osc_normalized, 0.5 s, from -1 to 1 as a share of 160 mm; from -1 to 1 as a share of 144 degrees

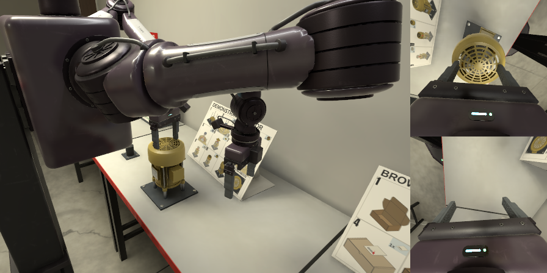R 357 -240 242, 0 0 -100, 96 27 0, 110. L 337 114 228, 0 0 -100, -96 -28 0, 90. Base. Camera -60 -602 635, 57 70 -43, 78 -62 2

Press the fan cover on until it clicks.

[-0.004, 0.000, 0.002, 0.000, 0.000, 0.000, -1.00, -0.001, 0.000, -0.106, 0.000, 0.000, 0.000, -0.63, 0.000, 0.000, 0.000]
